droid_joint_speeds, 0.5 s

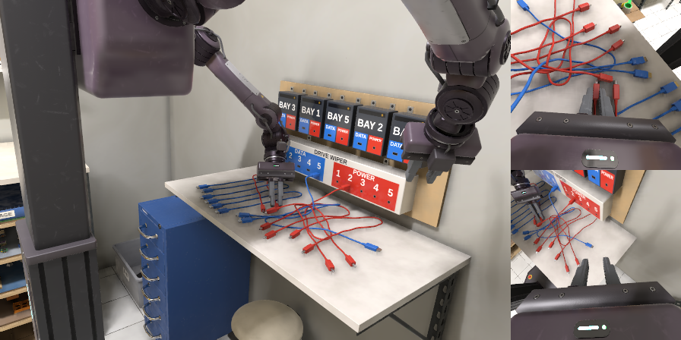R joints 40 100 -61 109 -35 20 63, 453 -395 238, 43 44 -79, 71 -71 0, 27. L joints 74 14 -128 56 -30 45 26, 469 28 20, -34 -54 -77, -84 54 0, 11. Torso joints 860. Base. Camera -198 -738 453, 58 75 -31, 80 -59 5

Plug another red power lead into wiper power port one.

[0.00, 0.00, 0.00, 0.00, 0.00, 0.00, 0.00, 0.76, 0.13, 0.41, 0.27, 0.59, 0.02, -0.46, 0.44, 1.00, 0.000, 0.000, 0.000, 0.000]
